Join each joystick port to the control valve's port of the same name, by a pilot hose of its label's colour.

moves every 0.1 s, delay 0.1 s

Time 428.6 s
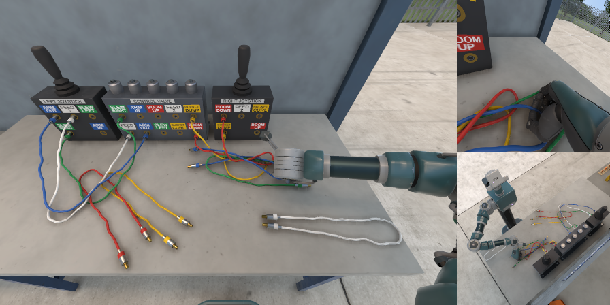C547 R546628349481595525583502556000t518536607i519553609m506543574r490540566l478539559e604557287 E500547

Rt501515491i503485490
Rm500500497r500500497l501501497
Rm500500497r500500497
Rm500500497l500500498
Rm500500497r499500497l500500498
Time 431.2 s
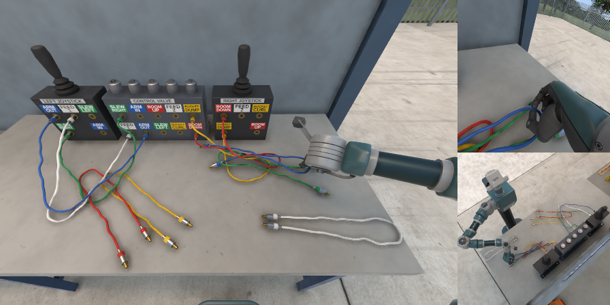C547 R566615346483594528588502547000t519536606i519552608m506545563r489543556l478542551e615552270 E500547

R511496497501503500500
R506497498501502500500
hold
hold
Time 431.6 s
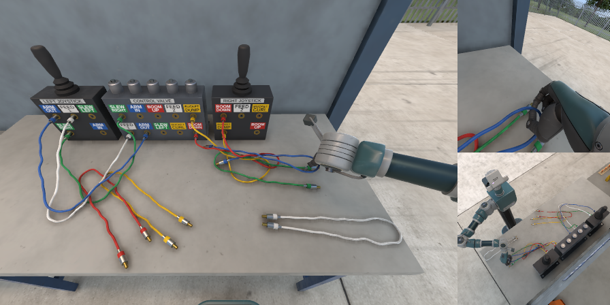C547 R572614345484594530590502543000t519536606i519552608m506545563r489543556l478542551e617552266 E500547

hold
R501498498
R502497498
R505494498500501501500
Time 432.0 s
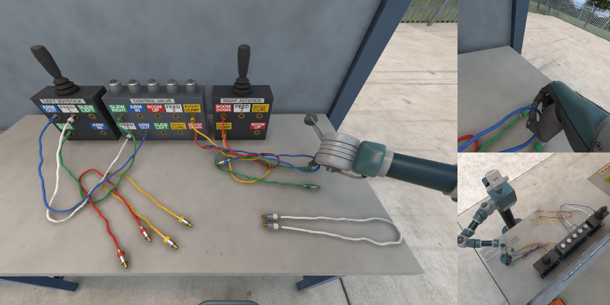C547 R572614345484594530590501543000t519536606i519552608m506545563r489543556l478542551e617552266 E500547

R508491498
R512488498501502500500
R514486497501502500500
R516484496501502500500
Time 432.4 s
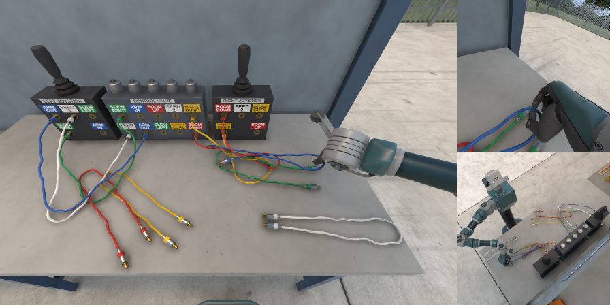C547 R575610345484594531591502541000t519536606i519552608m506545563r489543556l478542551e619551263 E500547

R519481496501503500500
R520480496501503501500
R520480497501503501500
R519482497502502500500
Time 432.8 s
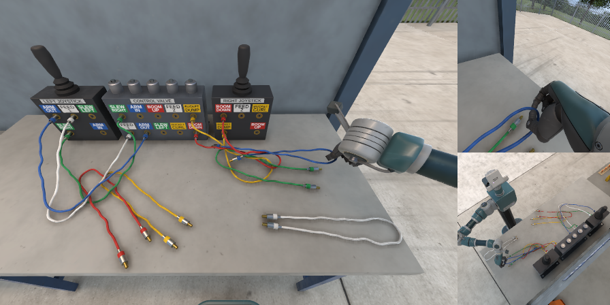C547 R583603344485593533593502538000t519536606i519552608m506545563r489543556l478542551e621551256 E500547

R516485497501502500500
R512488497
R508492498501501500500
R503496499
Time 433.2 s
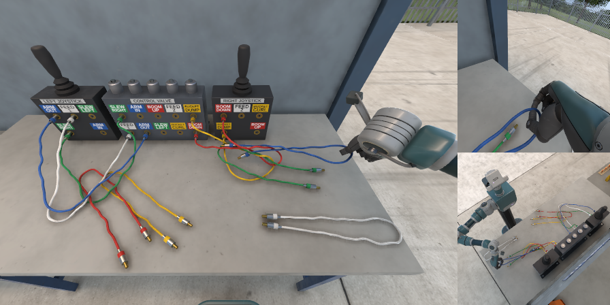C547 R590597343485593534594502535000t519536606i519552608m506545563r489543556l478542551e622551250 E500547

hold
hold
hold
R500498499
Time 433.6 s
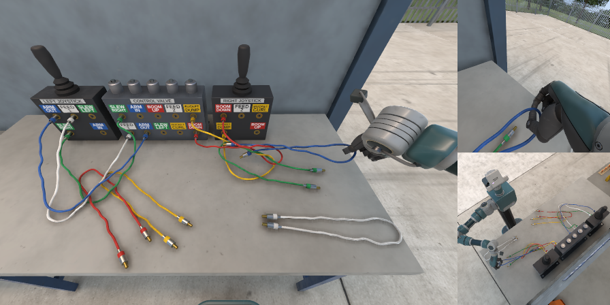C547 R591596343486593535594502535000t519536606i519552608m506545563r489543556l478542551e623551250 E500547

R502496498
R505493498501501500500
R508491498
R511489497501501501500
